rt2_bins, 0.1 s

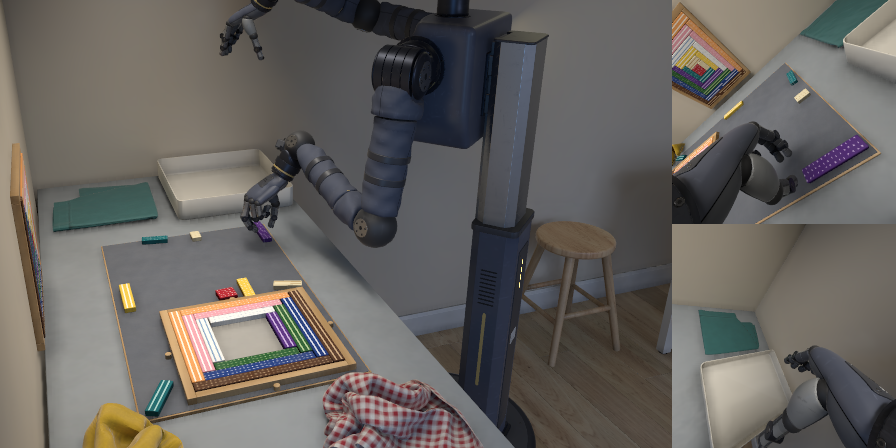R 622 5 430, 0 0 -100, 100 0 0, 96, tips 15 -12 123, 21 106 124, 4 106 125, -13 107 122, -28 104 102. L 428 217 62, -4 -3 -100, -65 -76 5, 26, tips 15 -26 124, 24 -67 125, 6 -68 125, -10 -40 66, -21 -39 60. Base. Camera -517 1609 804, 43 -81 -40, -88 -47 1

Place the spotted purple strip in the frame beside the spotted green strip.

0 128 128 128 128 128 128 0 128 128 128 128 128 128 128 128 128 128 128 128 128 128 128 136 118 126 130 126 128 185 128 128 128 128 128 128 128 128 128 128 128 128 128 128 128 128 128 128
